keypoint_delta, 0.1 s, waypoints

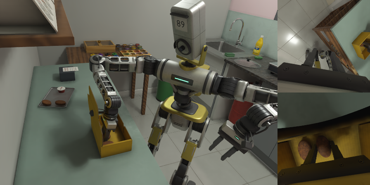R -126 724 791, -21 97 -8, -38 0 93, 40. L 343 557 556, -39 92 8, -78 -38 50, 44. Base. Camera 742, 4 49 87, 100 -7 0

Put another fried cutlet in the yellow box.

R500499500502500494496500509 L500500500500500500500500500 B500500500
